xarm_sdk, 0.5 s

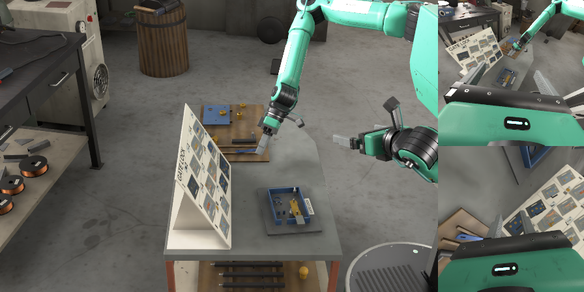R 621 -191 96, 48 38 -79, 32 77 56, 40. L 497 283 449, 25 -89 -37, -97 -26 -4, 110. Base. Camera 996 1310 1152, -13 -82 -56, -99 16 -1
right.set_servo_cartesian([620.7, -191.2, 96.2, 144.9, 14.0, 147.5])
right.set_gripper_position(311)
left.set_servo_cartesian([497.4, 283.4, 449.2, -173.4, -68.2, -81.3])
left.set_gripper_position(850)
base.move(0.0, 0.0, 0.0)

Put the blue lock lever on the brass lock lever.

right.set_servo_cartesian([644.0, -254.2, 96.1, 158.8, 12.0, 166.9])
left.set_servo_cartesian([497.9, 285.0, 448.7, -173.3, -68.2, -81.3])
base.move(0.0, -0.3, 0.0)
